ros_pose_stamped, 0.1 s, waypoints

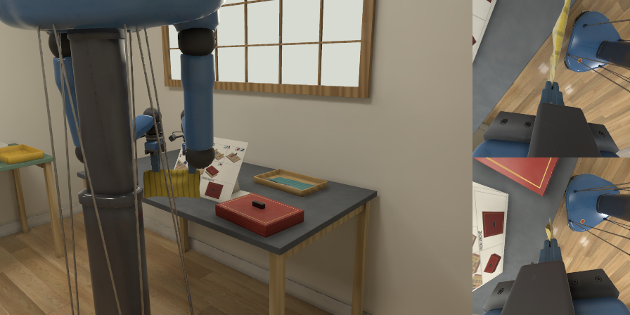R 401 -80 199, 0 0 -100, -100 0 0, 2. L 400 81 198, 0 0 -100, -100 0 0, 2. Base. Camera -1127 -577 654, 95 19 -25, 20 -98 -2
right_pose: {position: {x: 0.4007, y: -0.0798, z: 0.1989}, orientation: {x: -0.706, y: 0.709, z: 0.001, w: 0.000}}
right_gripper: {position: 0.0019}
left_pose: {position: {x: 0.4003, y: 0.0805, z: 0.1984}, orientation: {x: 0.706, y: -0.709, z: 0.001, w: 0.000}}
left_gripper: {position: 0.0019}
base: {forward: 0.0000, left: 0.0000, turn_left: 0.000}

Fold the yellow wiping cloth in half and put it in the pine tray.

right_pose: {position: {x: 0.4007, y: -0.0798, z: 0.1989}, orientation: {x: -0.703, y: 0.711, z: 0.002, w: -0.001}}
right_gripper: {position: 0.0004}
left_pose: {position: {x: 0.4009, y: 0.0812, z: 0.1988}, orientation: {x: 0.702, y: -0.712, z: 0.002, w: -0.001}}
left_gripper: {position: 0.0008}
base: {forward: -0.0247, left: -0.0401, turn_left: 0.021}
